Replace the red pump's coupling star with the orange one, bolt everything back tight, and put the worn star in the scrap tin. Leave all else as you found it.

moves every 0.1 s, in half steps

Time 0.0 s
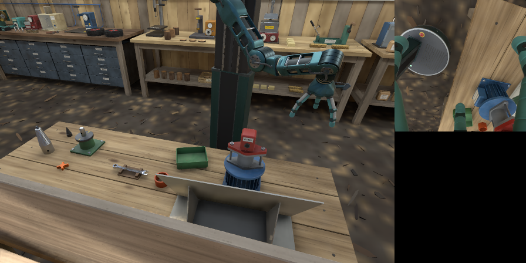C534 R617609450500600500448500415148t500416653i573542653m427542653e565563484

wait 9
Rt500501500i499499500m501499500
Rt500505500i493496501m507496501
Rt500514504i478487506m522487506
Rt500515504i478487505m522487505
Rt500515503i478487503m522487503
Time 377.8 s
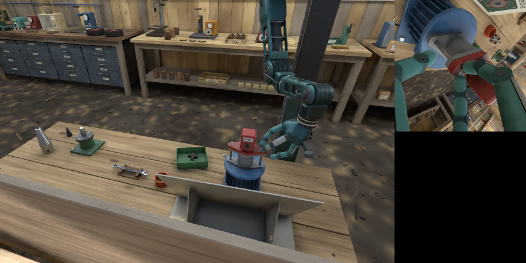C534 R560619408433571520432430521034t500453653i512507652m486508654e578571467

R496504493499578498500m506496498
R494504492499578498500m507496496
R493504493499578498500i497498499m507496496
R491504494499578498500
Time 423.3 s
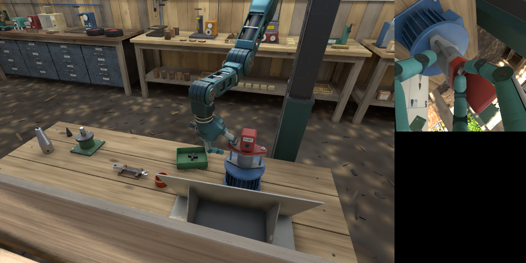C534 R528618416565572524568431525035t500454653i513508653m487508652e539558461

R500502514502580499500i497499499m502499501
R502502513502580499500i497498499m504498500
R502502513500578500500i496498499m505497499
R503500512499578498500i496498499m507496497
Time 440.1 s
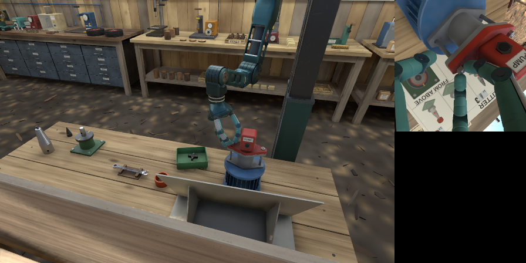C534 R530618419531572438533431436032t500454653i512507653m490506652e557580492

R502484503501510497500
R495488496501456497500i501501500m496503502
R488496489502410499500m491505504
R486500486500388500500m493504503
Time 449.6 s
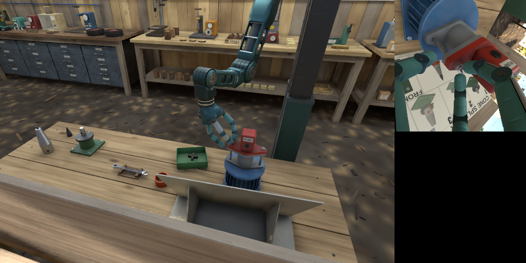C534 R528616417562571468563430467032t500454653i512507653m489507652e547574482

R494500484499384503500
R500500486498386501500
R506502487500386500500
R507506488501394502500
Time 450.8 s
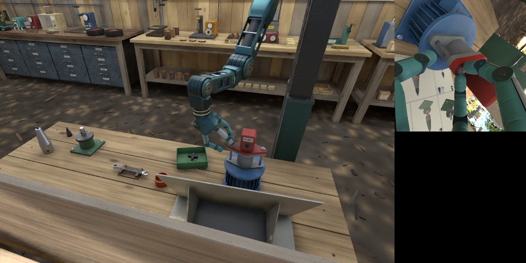C534 R528619417568572490572431490034t500454653i512507652m487508653e541566471

R503502512501578497500m504498497
R505502511501578497500m505497498
R507502510502578499500i495497499m506497498
R508502509500580500500
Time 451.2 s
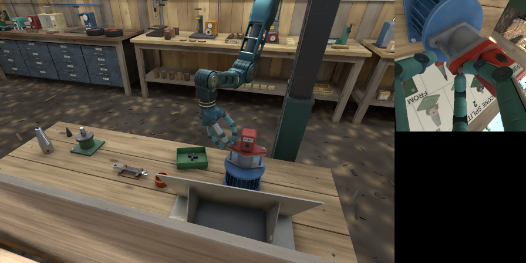C534 R529619418552572455555431453033t500454653i512507652m488507652e549575484

R510502508500580500500i496497500m506496498
R509500506501574497500
R507492503501546497500
R502484499502510499500
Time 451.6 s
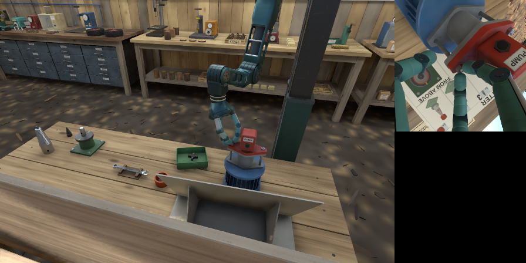C534 R530617419530572437531431435028t500454653i510506653m491505651e558580493

R494488494502456499500i501501499m497502501
R488496489500410500500
R485500488500390500500
R489500488500386500500m498501500
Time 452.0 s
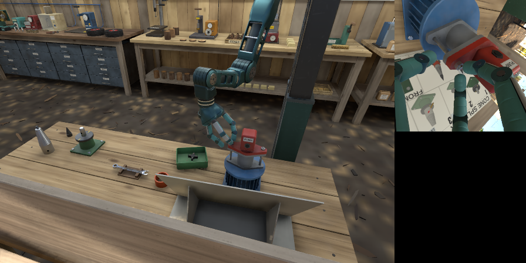C534 R528616417562572468564430467033t500454653i512507652m488507653e548574482

R496498486500386500500
R502500484500386500500
R504504485501386502500
R507508488499392503500
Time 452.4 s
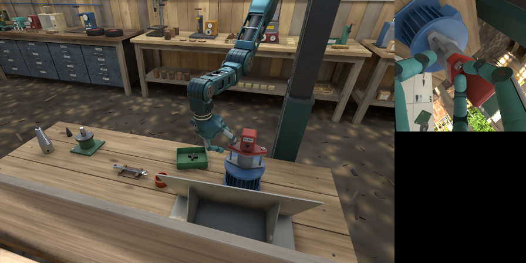C534 R528616415567572519569430519033t500454653i512507652m488507652e539559462

R506512494498432501500
R501516502500480500500
R497512509500530500500
R496506512498562501500
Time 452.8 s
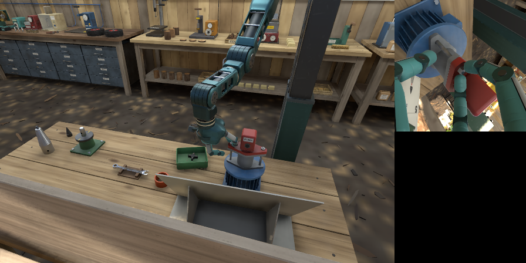C534 R528619415563572529566431530035t500454653i513508653m487508652e539555458

R497504514500576500500i498499500m501499501
R499502513500578500500i497498500m503498501
R502502513500578500500i496498499m504498500
R503502512502580499500i495497498m506497498
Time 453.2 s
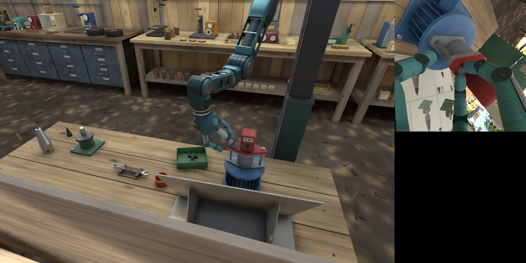C534 R528619417568572490572431490034t500454653i512507653m487508654e541566471

R503504512502580499500m506496497
R505504511502578499500i495497497m505497497
R507504510502578499500m504498497
R508504509502578499500i496498497m502499498
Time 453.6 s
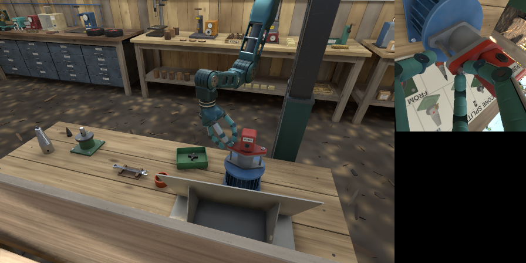C534 R529619418556572459558431457033t500454653i512507652m488507653e549575484

R507502507500578500500
R509500506500574500500m502499498
R505490504500548500500m503499497
R501482502i496498499
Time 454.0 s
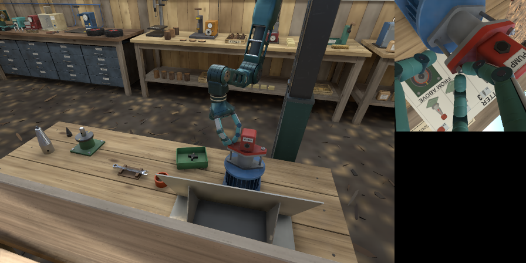C534 R530617419529572437531431435030t500454653i510506651m489506651e558580493

R500486500i499499501m502499499
Ri502501502m499500502
Ri503502502
hold
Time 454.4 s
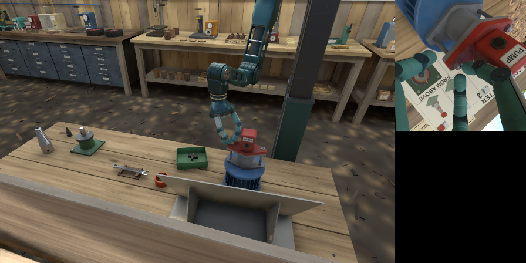C534 R530616419529572437531431435031t500454653i511506652m488507652e558580493

R500500500499492498500m499500500
R495500496500454500500
R489502491500412500500
R486500486500390500500
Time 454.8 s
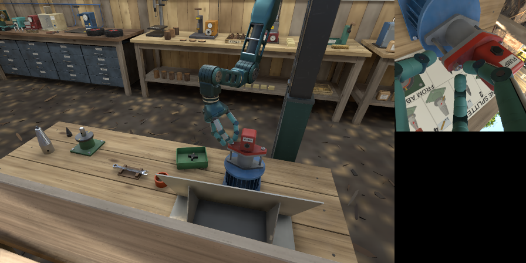C534 R529616418548572450550430449032t500454653i512507653m488507652e552577487

R487500484500384500500
R494500484501384502500
R503500486501386502500
R506502487501384502500
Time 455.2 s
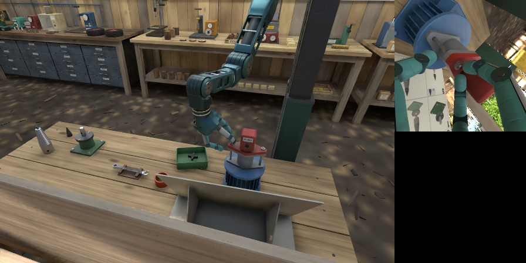C534 R528616416570572504571430504032t500454653i512507653m488507652e540563468

R507508488498394501500
R504514495498434501500
R501518502500482500500
R497512507500528500500
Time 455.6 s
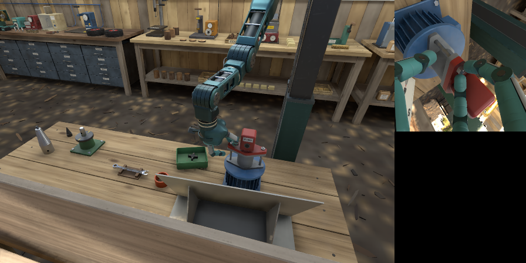C534 R529619415560572536561430537034t500454653i514508653m487507652e539554456

R495506511498560501500i499500499
R497504514500576500500i497498498m501499501
R500502514500580500500i496498497
R502502513500580500500i496498497m504498500
